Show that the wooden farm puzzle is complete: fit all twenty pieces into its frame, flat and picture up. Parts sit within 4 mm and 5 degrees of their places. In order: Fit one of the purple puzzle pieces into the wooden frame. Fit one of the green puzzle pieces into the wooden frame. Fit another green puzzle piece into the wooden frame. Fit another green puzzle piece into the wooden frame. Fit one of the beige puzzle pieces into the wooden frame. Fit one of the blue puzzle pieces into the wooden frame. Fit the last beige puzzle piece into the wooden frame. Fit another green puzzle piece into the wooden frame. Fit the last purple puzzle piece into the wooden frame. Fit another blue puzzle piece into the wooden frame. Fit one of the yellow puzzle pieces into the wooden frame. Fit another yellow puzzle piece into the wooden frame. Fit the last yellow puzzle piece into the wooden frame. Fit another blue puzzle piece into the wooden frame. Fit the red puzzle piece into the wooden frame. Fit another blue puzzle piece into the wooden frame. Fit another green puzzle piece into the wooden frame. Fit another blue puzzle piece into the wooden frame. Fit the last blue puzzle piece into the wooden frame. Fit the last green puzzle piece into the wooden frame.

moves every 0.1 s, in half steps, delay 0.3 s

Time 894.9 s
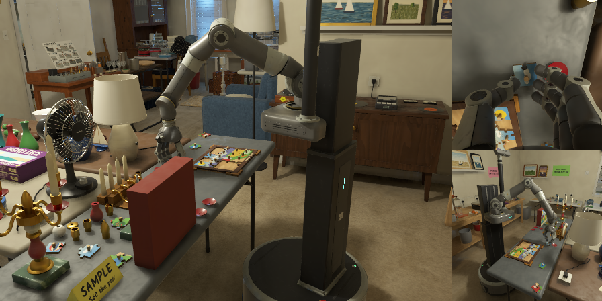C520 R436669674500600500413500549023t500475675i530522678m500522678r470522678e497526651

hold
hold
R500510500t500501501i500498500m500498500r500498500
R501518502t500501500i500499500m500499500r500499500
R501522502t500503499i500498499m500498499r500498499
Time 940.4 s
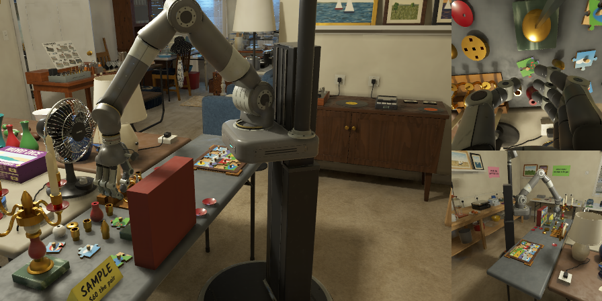C520 R404654559501600500458501409023t500476676i530522678m500522678r470522678e465508560

R502544499e479528491
R500530500501500502500
R500518500
R500508500
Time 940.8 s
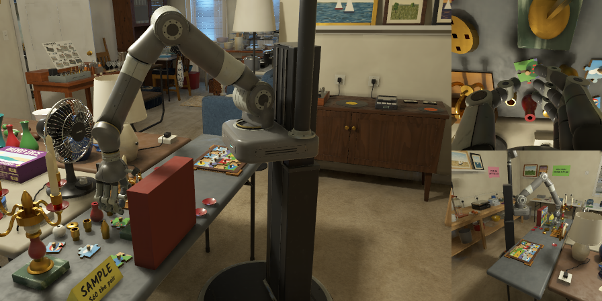C520 R403667560501600500463500407023t500476676i530522678m500522678r470522678e458515560

hold
R500500500
hold
R502502499r500499500
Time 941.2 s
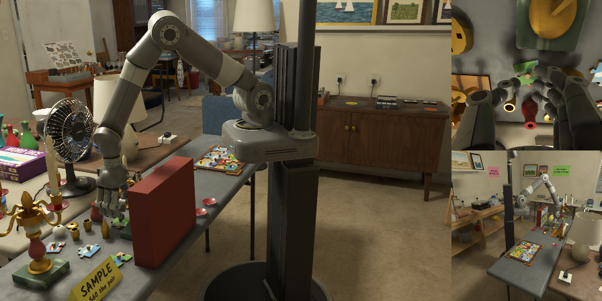C520 R403669560500600500463500407023t500476676i530522678m500522678r470522678e457517559

R505508497t500502499i500498499m500498499r500498499
R509516494t500503500i500497500m500496500r500496500
R505520495t500501500i500499500m500499500r500499500
R501522498t500502500i500499500m500499500r500499500
R500516500t500504501i500495500m500495500r500495500
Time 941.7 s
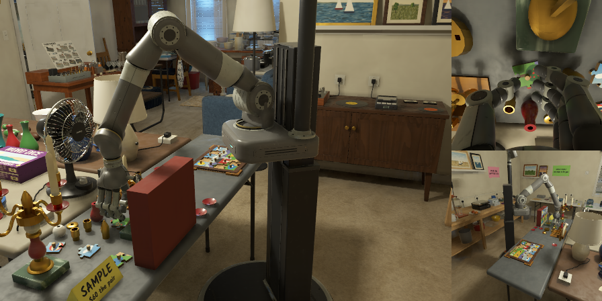C520 R404671559500600500463500407021t500477675i530521678m500521678r470521678e456518559

R500508500m500495500
R500502500t500504500
Rt500505500i500496500m500496500r500496500
Rt500503499i500499500m500499500r500498500
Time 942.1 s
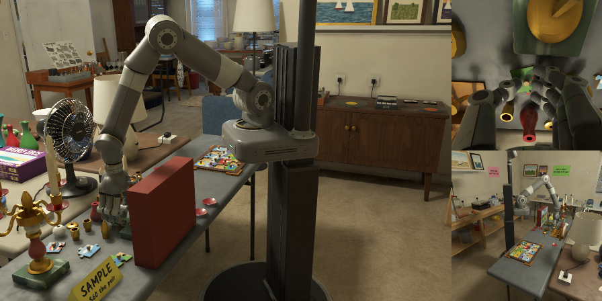C520 R404675558500600500463500407014t500480676i530517678m500517678r470517678e454520558

Rt500504498i500499499m500498499r500498499
Rt500504498i500498499m500497499r500498499
hold
R500498500m500496499
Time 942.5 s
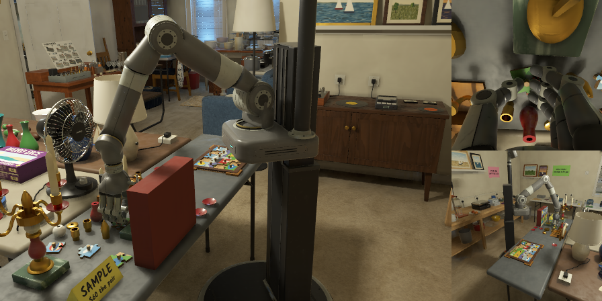C520 R404675558500600500463500407009t500483676i530514678m500515678r470514678e454520558

R500490500
R500480500
R500460500
R501444502
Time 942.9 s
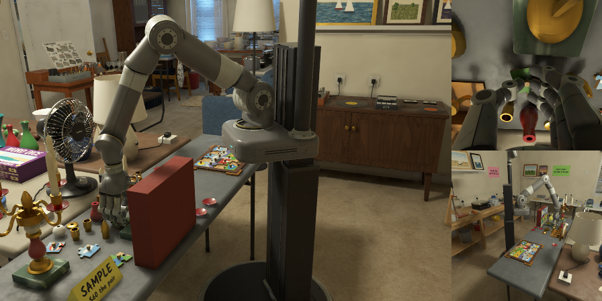C520 R404674558500600500463500407008t500484675i530513677m500515678r470512677e455520559

R504432507500502500500
R512428513499506498500
R523434533499514498500
R537448554500522500500
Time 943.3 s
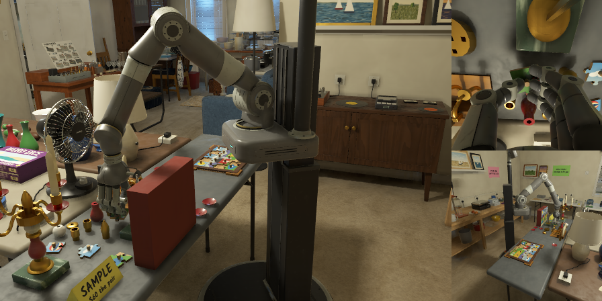C520 R404662559499600500463500407008t500484675i530512677m500515678r470512677e461512560

R553464577502532499500e540458525
R565478591501538498500e534464528
R569490598499542498500e527470539
R570498602500542500500
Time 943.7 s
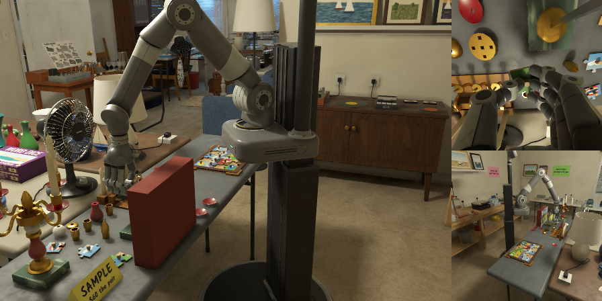C520 R412650571499600500448500415008t500484675i530512677m500515678r470512677e471501566

R570506602502542499500
R572512601501542498500
R572516601499542498500
R570514604500542500500
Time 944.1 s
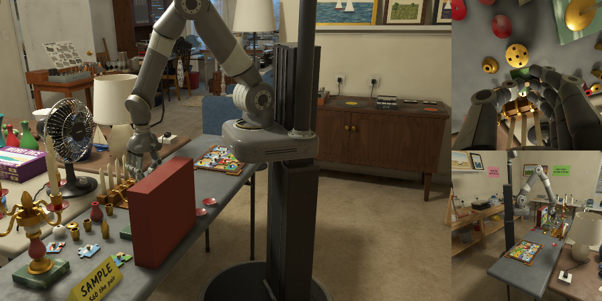C520 R428649593499600500423499436008t500484675i530512677m500515678r470512677e476495576

R572514603502542499500
R572516601501544498500
R569516600501542498500
R570514602502542499500e493506568
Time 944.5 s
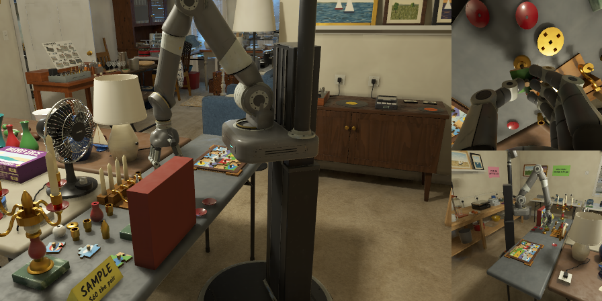C520 R444653616499600500407499465008t500484675i530512677m500515678r470512677e475493590

R572514601502542499500t500502500e496508573
R572516601500542500500e500512579
R572516601500542500500e504516578
R572514601502542499500e506518577
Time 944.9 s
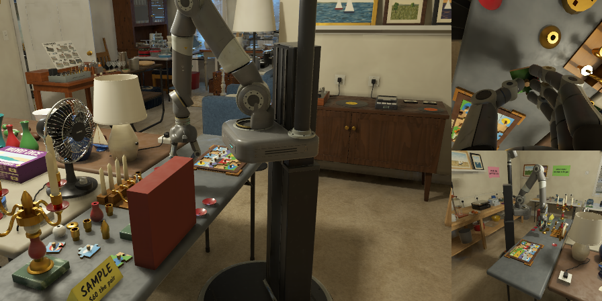C520 R460656639500600500400500497008t500484675i530512677m500515678r470512677e474494607

R570514602502542499500e505520575
R570514602501542498500e505526573
R567516598501540498500e504530569
R563518591502538499500e503532565
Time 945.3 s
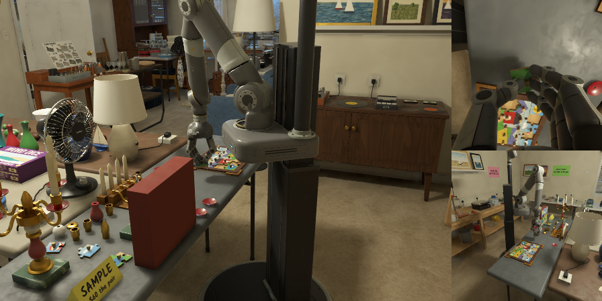C520 R476659661500600500405500530008t500484676i530512677m500515678r470512677e475499625

R551522569500530500500
R536526551500522500500
R520528528502512499500
R507526511502504499500
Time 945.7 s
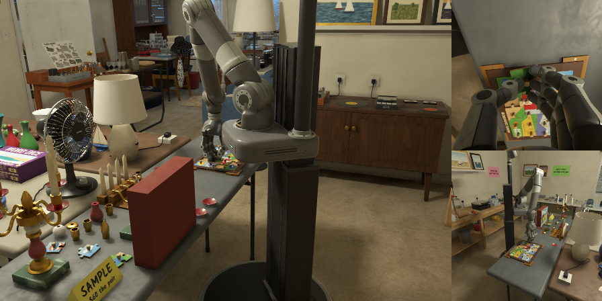C520 R490664681500600499417501555008t500484676i530512677m500515678r470512677e476506640

R502518501
R500512500
R500506500
hold
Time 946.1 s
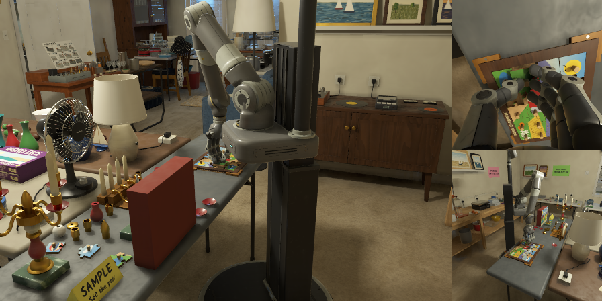C520 R492669685501600499420501560008t500484676i530512677m500515678r470512677e476511646

hold
hold
R499500496502500501500
R499500496503500503500
R499500498
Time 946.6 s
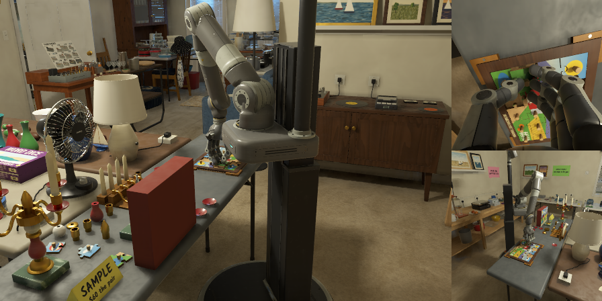C520 R492670685501600500420501560008t500484676i530512677m500515678r470512677e476511647

R499504498
R499506498500498500500
R500506500
R500508500
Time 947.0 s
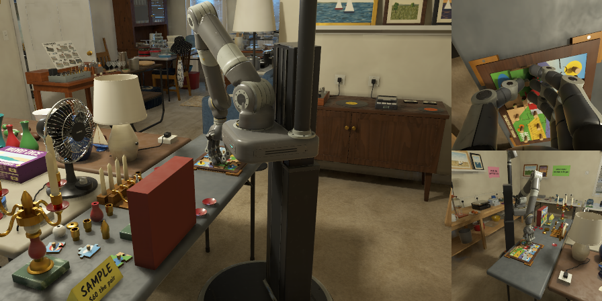C520 R492671684499600501420499560008t500484676i530512677m500515678r470512677e479510648

R500510500
R500508500
R500506500
hold
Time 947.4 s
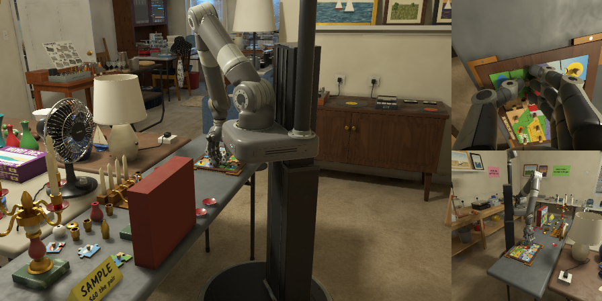C520 R492672684499600501420499559008t500484676i530512677m500515678r470512677e479511650

hold
hold
Rt500501500m500498499
Rt500501500m500499500
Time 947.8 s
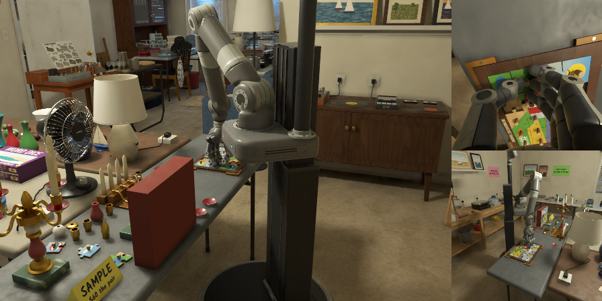C520 R492673684499600501419499559009t500483676i530512677m500515678r470512677e479512651

Rt500498500i500502500m500502500r500502500
Rt500497500i500503500m500503500r500503500
Rt500496500i500505500m500504500r500505500
Rt500493500i500507501m500506500r500508501
Ri500507501
Rr500505501
Rr500503500
hold
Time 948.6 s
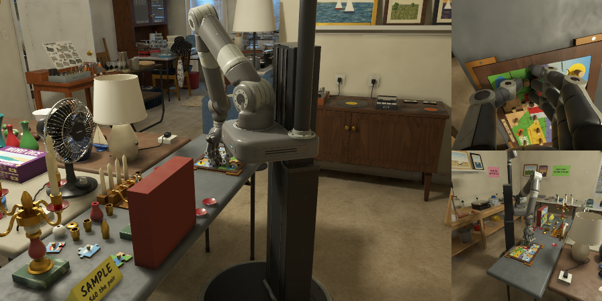C520 R492673684499600501419499559019t500478676i530518677m500520678r470518678e479512651

Ri500501500
hold
R500496500
R500490500
R497480497500498500500
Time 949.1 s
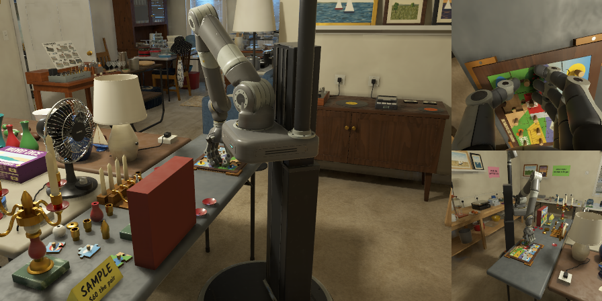C520 R492673684499600501419499559024t500475676i530522678m500522678r470522678e479512651

R494472491500496500500
R481466476500488500500
R466464457500474500500
R447466439502462499500
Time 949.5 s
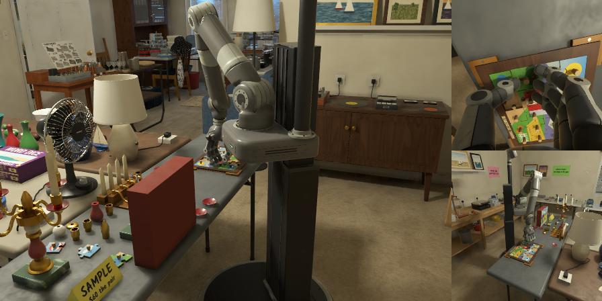C520 R491669683499600501419498558024t500475676i530522678m500522678r470522678e479509647

R430472423502452499500
R420478413500446500500
R415480412500444500500e479478421
R414478415500444500500
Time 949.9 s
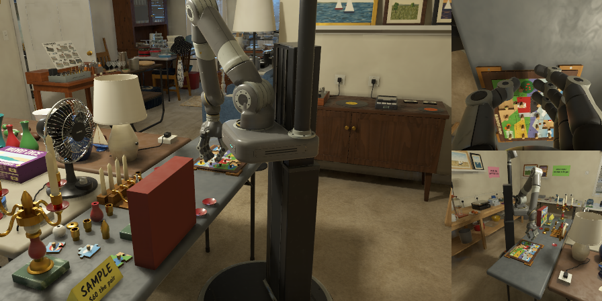C520 R480662671498600502406498533024t500475676i530522678m500522678r470522678e479501633

R410478414500444500500
R410478416500444500500
R409478418499444502500
R407478419499444502500
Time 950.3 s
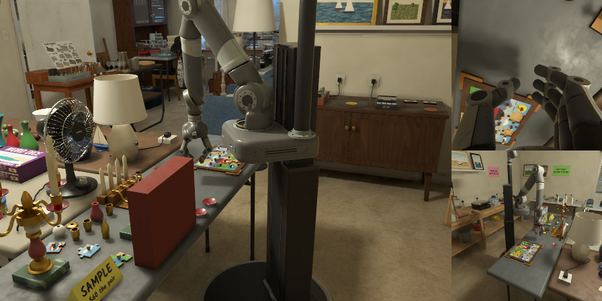C520 R460657651498600502401498490024t500475676i530522678m500522678r470522678e475496615

R407478421500444500500
R405480421500444500500
R405484421499444502500e487506456
R405486421499444502500
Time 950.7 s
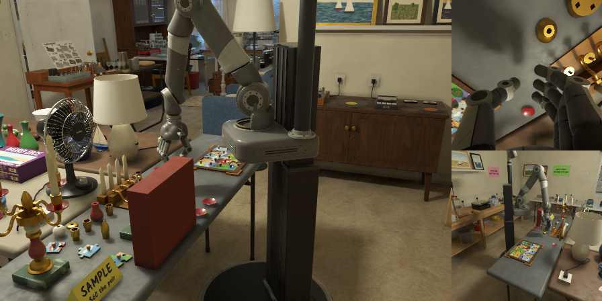C520 R440652633497600501414498449024t500475676i530522678m500522678r470522678e473495600

R405488419499444502500
R406488417499444502500
R409488418499444502500
R408490416499444502500
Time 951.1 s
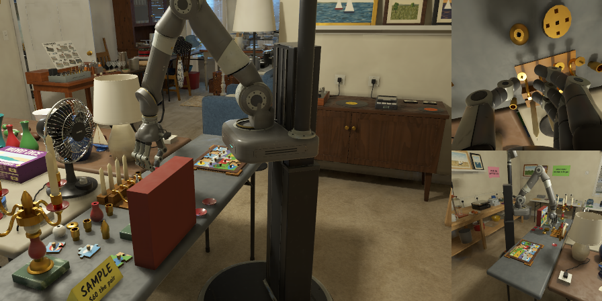C520 R418649615496600499445497417024t500475676i530522678m500522678r470522678e469497591

R410490414499444502500
R413492411498444501500e467530476
R417498410498442501500e462536475
R422508407499442502500
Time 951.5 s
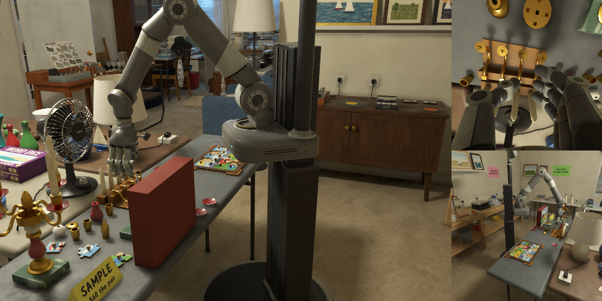C520 R398646596496600497486496401024t500475676i530522678m500522678r470522678e463502586

R426518406499444502500
R431524402497446503500
R436532397497446503500
R444534395499446502500
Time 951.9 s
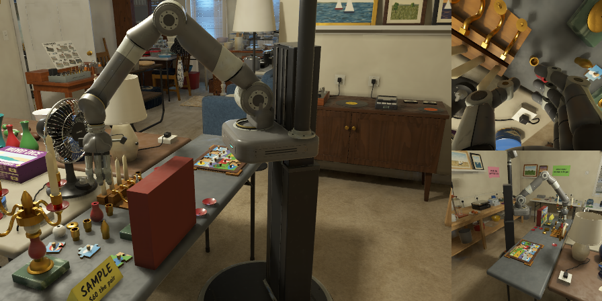C520 R380648575499600495530496405024t500475676i530522678m500522678r470522678e454512581

R451536391499446502500
R459536389499448502500e468572457
R466534385498450501500e473576451
R473534389498454501500e478576454
